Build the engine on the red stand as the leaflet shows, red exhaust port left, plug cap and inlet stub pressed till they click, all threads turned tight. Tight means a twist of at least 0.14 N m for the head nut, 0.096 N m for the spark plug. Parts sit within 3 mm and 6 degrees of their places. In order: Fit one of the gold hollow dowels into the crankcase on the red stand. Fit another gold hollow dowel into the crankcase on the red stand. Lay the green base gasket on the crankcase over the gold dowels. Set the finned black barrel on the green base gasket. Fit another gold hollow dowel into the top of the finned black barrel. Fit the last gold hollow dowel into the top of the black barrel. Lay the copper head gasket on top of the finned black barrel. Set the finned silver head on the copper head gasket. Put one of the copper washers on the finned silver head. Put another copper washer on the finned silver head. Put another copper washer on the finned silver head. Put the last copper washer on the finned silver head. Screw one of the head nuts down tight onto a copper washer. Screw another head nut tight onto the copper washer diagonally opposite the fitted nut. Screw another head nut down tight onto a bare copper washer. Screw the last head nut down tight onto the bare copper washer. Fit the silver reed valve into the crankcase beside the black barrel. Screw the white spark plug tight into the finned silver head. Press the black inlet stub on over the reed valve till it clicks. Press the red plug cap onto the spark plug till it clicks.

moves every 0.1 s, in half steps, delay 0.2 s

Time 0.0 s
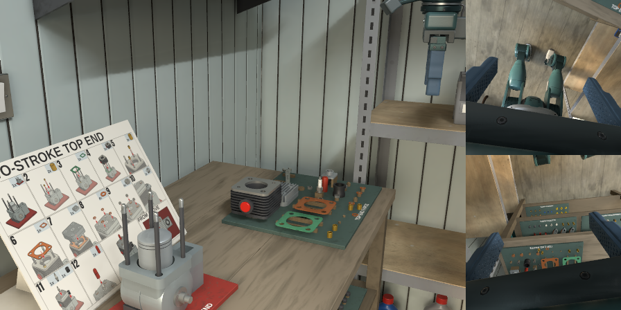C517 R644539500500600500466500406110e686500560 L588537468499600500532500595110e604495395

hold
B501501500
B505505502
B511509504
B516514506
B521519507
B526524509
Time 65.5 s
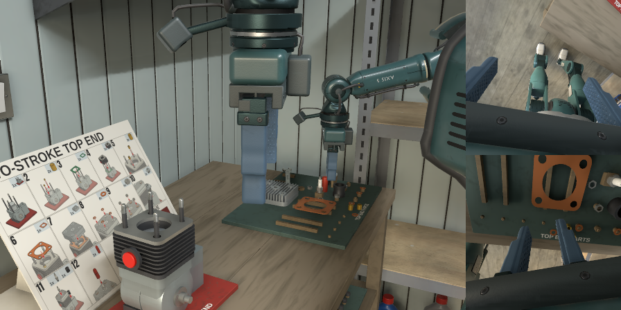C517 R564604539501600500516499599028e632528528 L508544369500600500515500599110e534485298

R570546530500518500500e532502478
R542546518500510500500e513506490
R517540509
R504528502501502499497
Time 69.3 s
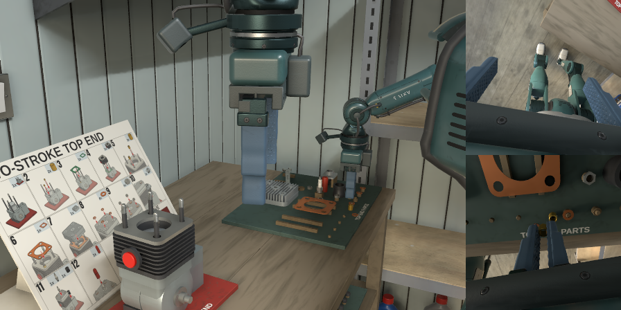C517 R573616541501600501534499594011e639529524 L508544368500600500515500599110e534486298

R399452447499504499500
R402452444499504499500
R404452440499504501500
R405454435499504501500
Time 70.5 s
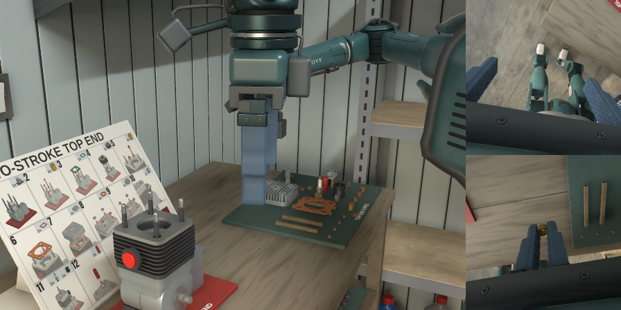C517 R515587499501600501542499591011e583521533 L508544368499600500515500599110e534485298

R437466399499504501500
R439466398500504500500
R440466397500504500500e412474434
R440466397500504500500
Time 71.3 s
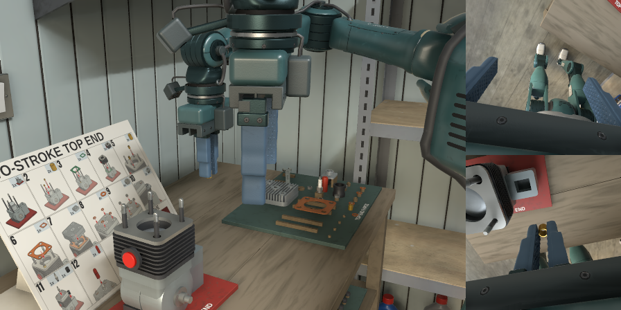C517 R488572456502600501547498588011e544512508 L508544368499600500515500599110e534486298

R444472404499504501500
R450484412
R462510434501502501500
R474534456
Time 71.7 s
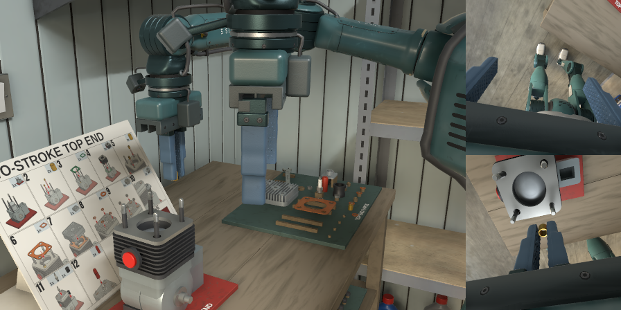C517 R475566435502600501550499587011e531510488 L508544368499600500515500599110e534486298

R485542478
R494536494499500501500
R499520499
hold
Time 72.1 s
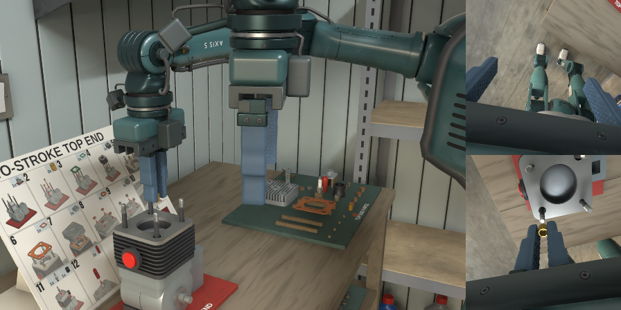C517 R471572426501600501550498586011e526513475 L508544368500600500515500599110e534486298

R500500500
hold
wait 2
R500504500
R500510500
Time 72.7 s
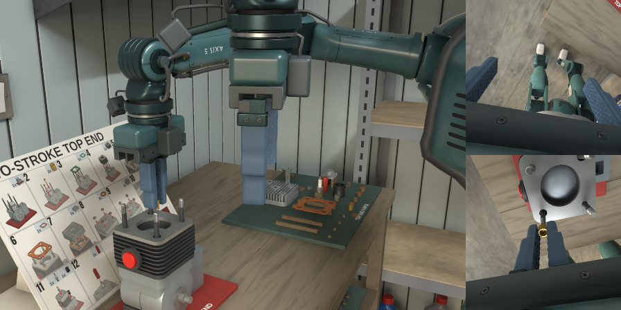C517 R470574426501600501550499586011e526514476 L508544368500600500515500599110e534486298

R501512501
R499510501
R499510501
R500514500
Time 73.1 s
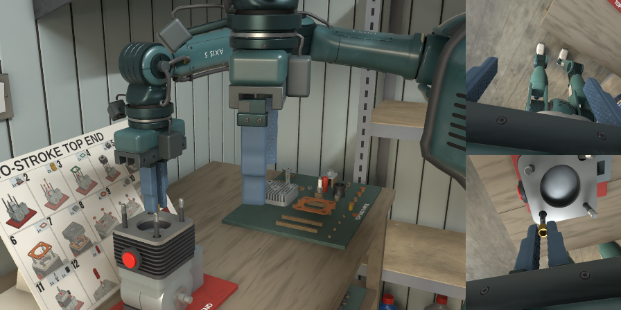C517 R471575427501600501550499586011e526515476 L508544368500600500515500599110e534486298

R500526500
R500534500
R500538500
R500534500
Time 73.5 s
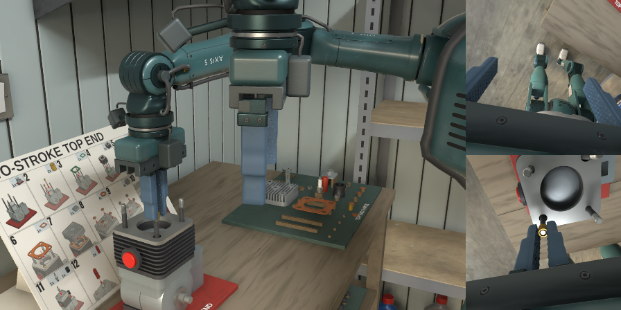C517 R470578426501600501550499586011e526517476 L508544368500600500515500599110e534486298

R500524500
R500514500
R500508500
R500506500
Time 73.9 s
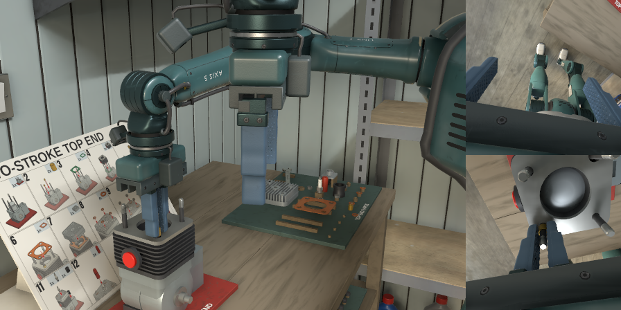C517 R470585426501600501550499586011e525520476 L508544368500600500515500599110e534486298

R500504500
hold
hold
R500500500500500500508
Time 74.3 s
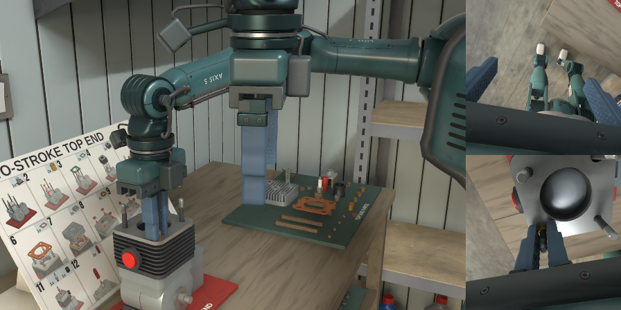C517 R470587426501600501550499586011e525521476 L508544368500600500515500599110e534486298

hold
hold
hold
hold
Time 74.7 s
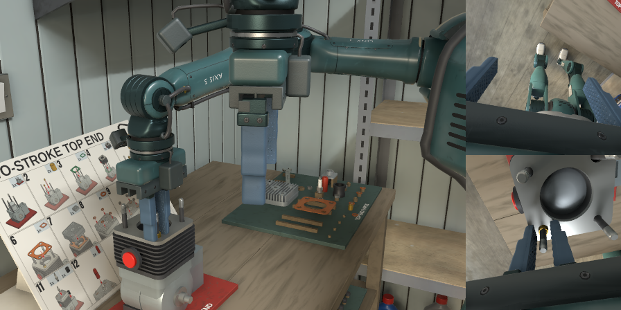C517 R470587426501600501550499586019e525521476 L508544368500600500515500599110e534486298

hold
R501482501
R501462501
R500444503
R504440510500498500500
R516452534500490500500e515464536
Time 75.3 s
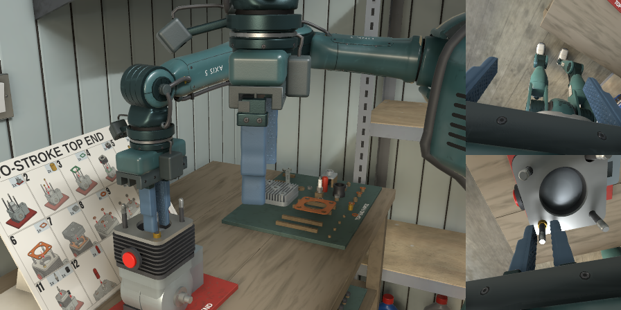C517 R470582427501600501550499586019e525519476 L508544368500600500515500599110e534486298

R530468563500480500500e524470563
R540476589500472500500e537484589
R547478602500466500500e550488599
R553478607500464500500
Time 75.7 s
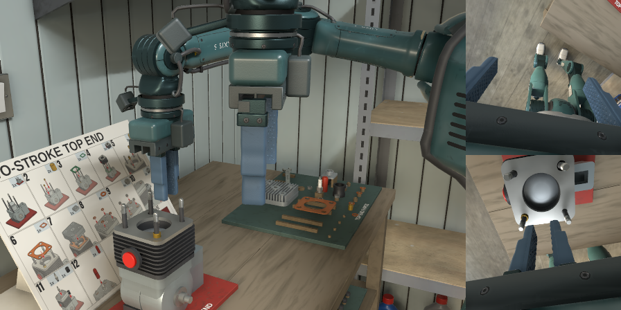C517 R475572436501600501541499591019e529512484 L508544368500600500515500599110e534486298

R555480610500464500500
R558484610499462499500
R561490608500462497500
R564498605501464499500
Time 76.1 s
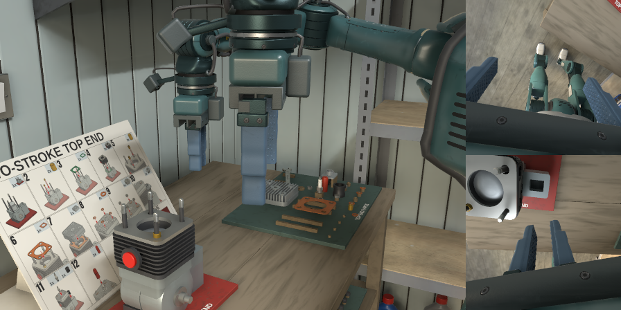C517 R486568459500600501516499599019e541510505 L508544368500600500515500599110e534486298

R568504604500464500500
R573510599500464500500
R575516597500462500503
R580526592501462499500e604520545
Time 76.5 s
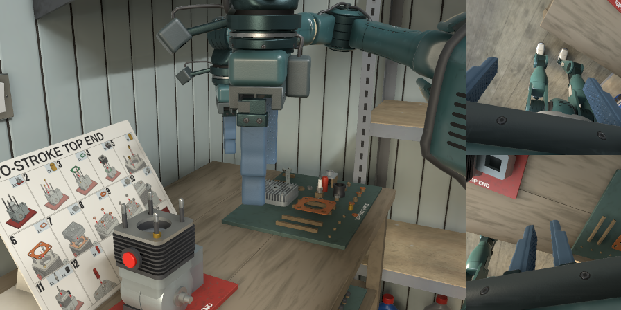C517 R500568481500600500489500599019e559513522 L508544368500600500515500599110e534486298

R583532587501464499500
R584538580500464500500
R587546577500462500500
R587550574501462499500
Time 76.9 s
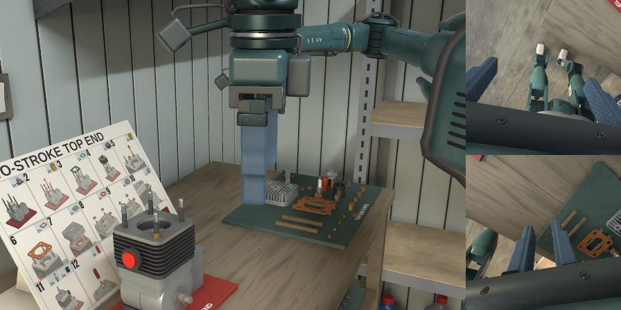C517 R518574500500600501463500593022e582518532 L508544368500600500515500599110e534485298

R587554569501464499500
R588554566500464500500
R588556566500462500500
R589556567501462499500e598522476
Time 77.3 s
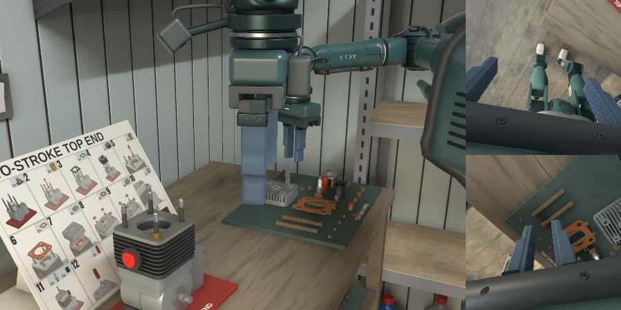C517 R537585516501600501439500579022e606525535 L508544368500600500515500599110e534485298

R586556567501462499500
R586556567500462500500
R588556566500462500500
R586554564503464500500e564508466
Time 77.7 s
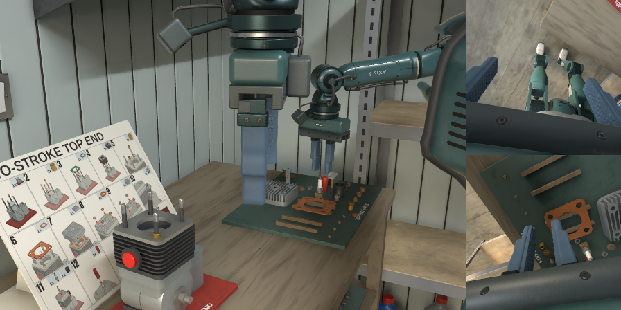C517 R555597530501600500420500559022e627529530 L508544368500600500515500599110e534485298

R578552558503468500500
R557554545500476500500
R539554529500484500500
R519546515
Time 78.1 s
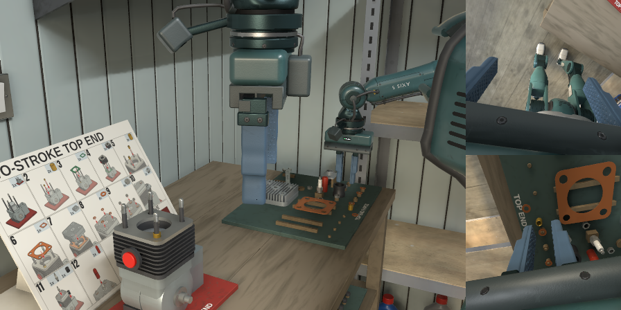C517 R571607541500600501408500540022e641531523 L508544368500600500515500599110e534485298

R508536506501496499500
R501520501
R500506500500500500500
hold
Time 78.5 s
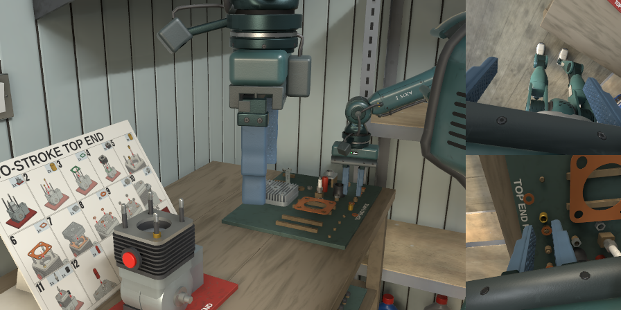C517 R577618546501600501405501532022e641530523 L508544368500600500515500599110e534485298

hold
R497514500e494508503
R497528500
R499534501
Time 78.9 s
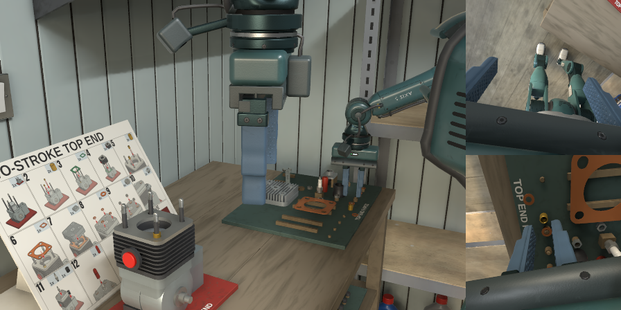C517 R577618546501600501406500533022e641530523 L508544368500600500515500599110e534485298

R500530500
R500524500
R500518500
R501512499
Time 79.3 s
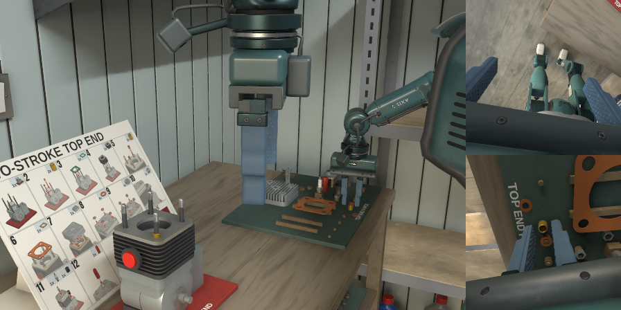C517 R577625546501600501406501533022e638531525 L508544368500600500515500599110e534485298

hold
hold
R500498500500500500495
hold
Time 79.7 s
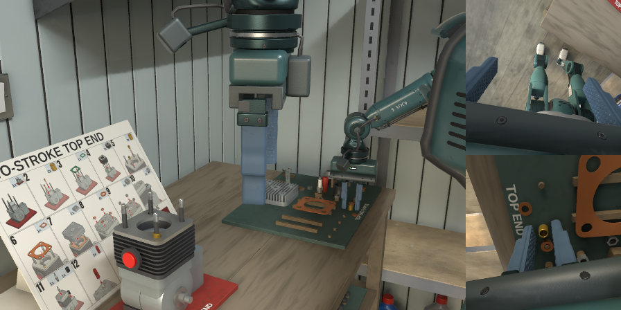C517 R577627546501600501406501533022e636531526 L508544368500600500515500599110e534485298

R500500500500500500495
R500500500500500500495
R500500500500500500495
R500500500500500500497
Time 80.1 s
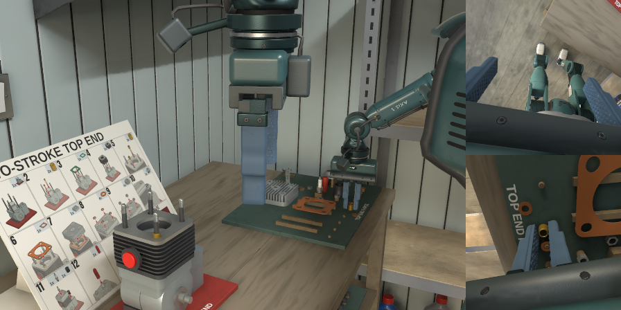C517 R577627546501600501406500533014e636531526 L508544368500600500515500599110e534485298

hold
R500500500500500500497
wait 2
R500482500500500500497
R496466498
R480460488
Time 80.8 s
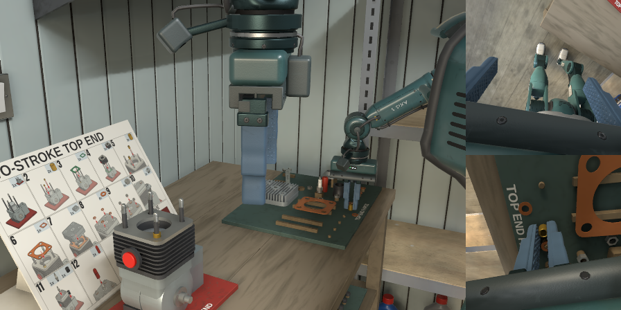C517 R577627546501600501406501533011e636531526 L508544368500600500515500599110e534485298

R461464479
R439462467
R423456457
R412452448500498500500
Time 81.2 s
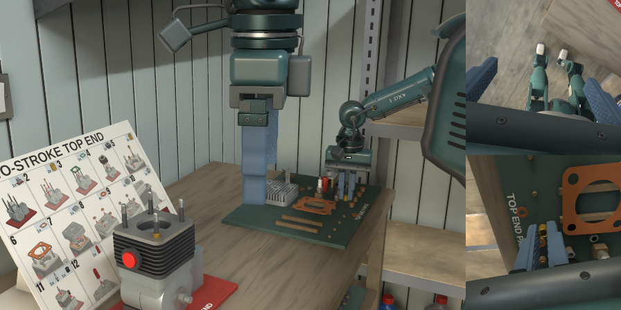C517 R571618543501600501406500533011e637530526 L508544368500600500515500599110e534485298

R405450444
R404448440500498500500
R404450437
R407452434499498501500
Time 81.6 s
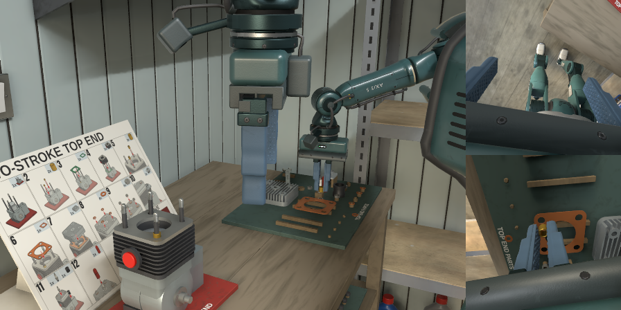C517 R555609533501600502405500532011e625528531 L508544368499600500515500599110e534485298

R407454431
R408456430500498500500
R410456426e391476496
R413458423500498500500e391468487
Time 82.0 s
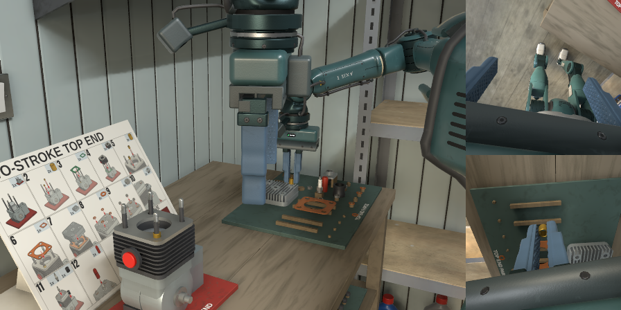C517 R532598518500600501405500531011e605526535 L508544368499600500515500599110e534485298

R413460420e393470480
R414462419500498500500e392478471
R417464416e395476462
R417466413499498501500
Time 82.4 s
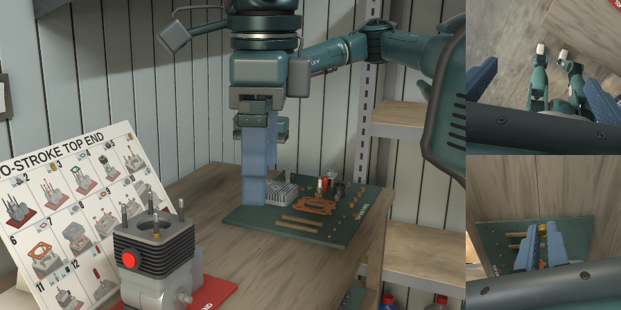C517 R515590503500600502405500530011e582520532 L508544368500600500515500599110e534486298

R417466413499498501500
R419468412500498500500
R420468410500498500500
R420468410
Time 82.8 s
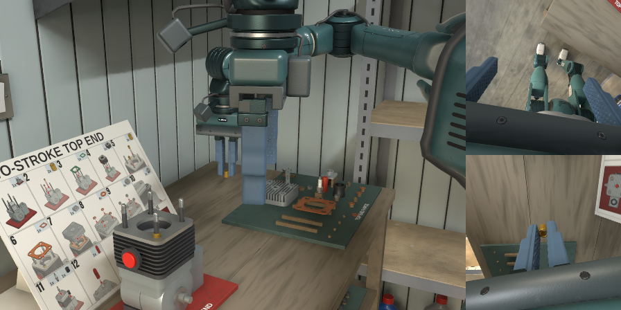C517 R495581482501600502404500529011e560516523 L508544368499600500515500599110e534486298

R419468412
R421468415501498501500
R426470419e439486407
R437480431499498501500
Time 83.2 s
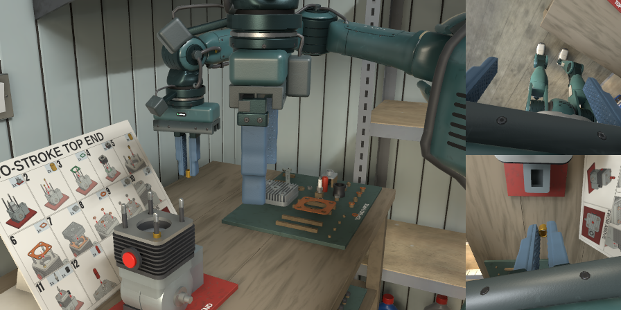C517 R478574463501600502404500528011e541513506 L508544368499600500515500599110e534485298

R449492446
R470510468
R488522487
R496518498
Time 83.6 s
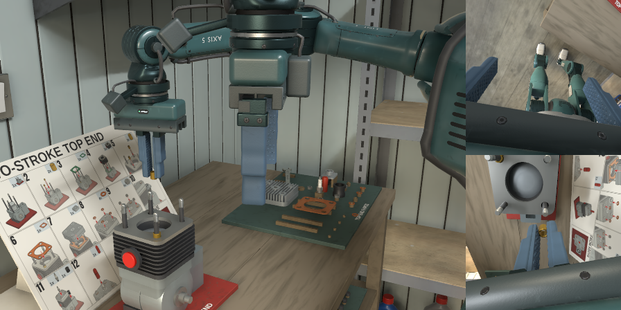C517 R466570451501600502404500527011e530512488 L508544368499600500515500599110e534485298

R500508500
hold
hold
R500504500
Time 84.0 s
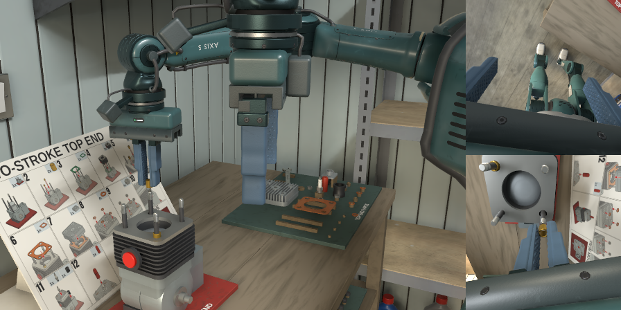C517 R464574449500600502404500527011e529514486 L508544368500600500515500599110e534485298

R500510500
R500512500
R499510501
R499510501
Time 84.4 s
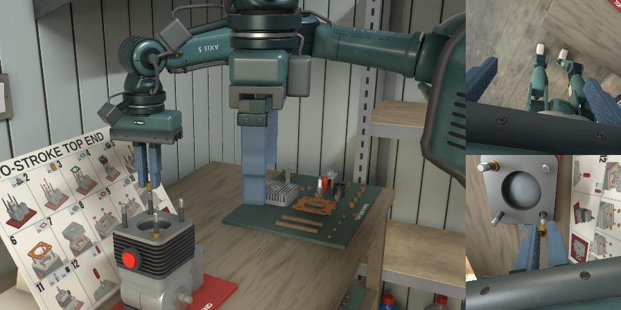C517 R465575449500600502404500527011e529515486 L508544368500600500515500599110e534485298

R500514500
R500524500
R500534500
R500536500
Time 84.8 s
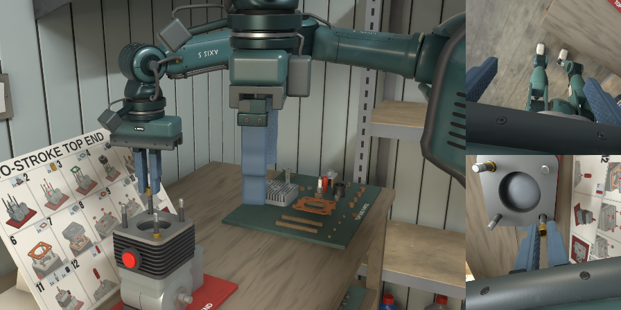C517 R464578449500600502404500527011e529516486 L508544368500600500515500599110e534485298

R500532500
R500524500
R500516500
R500508500
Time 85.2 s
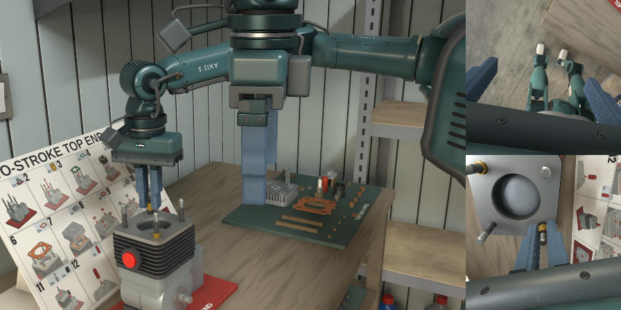C517 R464585449500600502404500527011e528519486 L508544368500600500515500599110e534485298

R500506500
R500506500
hold
hold
R500506500500500500508
